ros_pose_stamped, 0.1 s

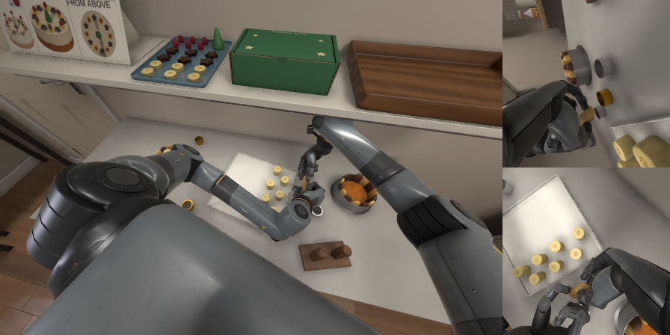R 503 20 105, -80 -24 -55, 42 43 -80, 19, tips 17 30 124, 25 65 124, 6 65 124, -13 40 67. L 472 8 81, 70 48 -52, -51 85 11, 12, tips 17 -26 107, 26 -65 109, 6 -44 70, -13 -40 62. Base. Head 30 56. Camera 112 36 659, 48 28 -83, 50 -87 0
right_pose: {position: {x: 0.5029, y: 0.0196, z: 0.1051}, orientation: {x: -0.417, y: -0.776, z: 0.334, w: 0.335}}
right_gripper: {position: 0.0188}
right_thumb: {thumb_x: 0.0169, thumb_y: 0.0297, thumb_z: 0.1237}
right_index: {index_x: 0.0252, index_y: 0.0651, index_z: 0.1243}
right_middle: {middle_x: 0.0056, middle_y: 0.0649, middle_z: 0.1244}
right_ring: {ring_x: -0.0131, ring_y: 0.0403, ring_z: 0.0667}
left_pose: {position: {x: 0.4721, y: 0.0080, z: 0.0805}, orientation: {x: -0.206, y: 0.847, z: 0.174, w: 0.458}}
left_gripper: {position: 0.0120}
left_thumb: {thumb_x: 0.0172, thumb_y: -0.0262, thumb_z: 0.1073}
left_index: {index_x: 0.0256, index_y: -0.0652, index_z: 0.1088}
left_middle: {middle_x: 0.0056, middle_y: -0.0441, middle_z: 0.0702}
left_ring: {ring_x: -0.0132, ring_y: -0.0404, ring_z: 0.0621}
base: {forward: 0.0000, left: 0.0000, turn_left: 0.000}
head: {pan: 0.525, tilt: 0.976}

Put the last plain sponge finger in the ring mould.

right_pose: {position: {x: 0.5026, y: 0.0194, z: 0.1051}, orientation: {x: -0.417, y: -0.776, z: 0.334, w: 0.335}}
right_gripper: {position: 0.0168}
right_thumb: {thumb_x: 0.0169, thumb_y: 0.0316, thumb_z: 0.1237}
right_index: {index_x: 0.0252, index_y: 0.0625, index_z: 0.1243}
right_middle: {middle_x: 0.0056, middle_y: 0.0623, middle_z: 0.1244}
right_ring: {ring_x: -0.0131, ring_y: 0.0403, ring_z: 0.0668}
left_pose: {position: {x: 0.4721, y: 0.0080, z: 0.0807}, orientation: {x: -0.206, y: 0.848, z: 0.173, w: 0.457}}
left_gripper: {position: 0.0109}
left_thumb: {thumb_x: 0.0175, thumb_y: -0.0259, thumb_z: 0.1067}
left_index: {index_x: 0.0257, index_y: -0.0637, index_z: 0.1081}
left_middle: {middle_x: 0.0056, middle_y: -0.0440, middle_z: 0.0708}
left_ring: {ring_x: -0.0132, ring_y: -0.0404, ring_z: 0.0620}
